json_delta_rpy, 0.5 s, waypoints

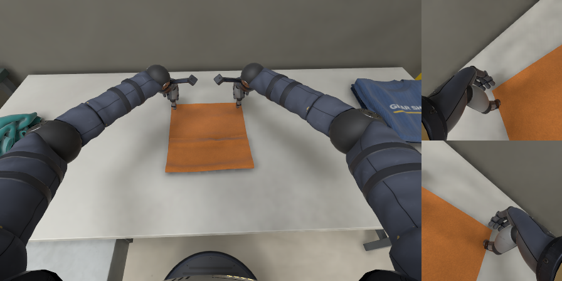R 734 -109 846, 0 0 -100, 100 3 0, 37, tips 15 21 124, 21 73 125, 4 73 125, -13 73 122, -28 75 109. L 725 145 847, 0 0 -100, -100 -3 0, 37, tips 15 -21 125, 21 -73 125, 4 -73 125, -12 -73 122, -28 -75 110. Base. Head 0 54. Camera 124 0 1408, 59 0 -81, 0 -100 0

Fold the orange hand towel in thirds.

{"right": {"position": {"x": 1.4, "y": 0.6, "z": -28.9}, "thumb": {"thumb_x": -0.2, "thumb_y": -0.4, "thumb_z": -0.3}, "index": {"index_x": -0.1, "index_y": 0.8, "index_z": 0.1}, "middle": {"middle_x": 0.3, "middle_y": 0.8, "middle_z": 0.4}, "ring": {"ring_x": -0.2, "ring_y": 0.2, "ring_z": 0.2}, "little": {"little_x": 0.2, "little_y": 0.7, "little_z": -0.4}}, "left": {"position": {"x": 2.0, "y": -0.8, "z": -25.9}, "thumb": {"thumb_x": -0.5, "thumb_y": 0.5, "thumb_z": -0.4}, "index": {"index_x": -0.1, "index_y": -0.2, "index_z": -0.3}, "middle": {"middle_x": 0.0, "middle_y": 0.1, "middle_z": 0.0}, "ring": {"ring_x": -0.6, "ring_y": 0.1, "ring_z": -0.4}, "little": {"little_x": 0.1, "little_y": 0.0, "little_z": 0.0}}, "head": {"pan": 0.0, "tilt": -0.1}}
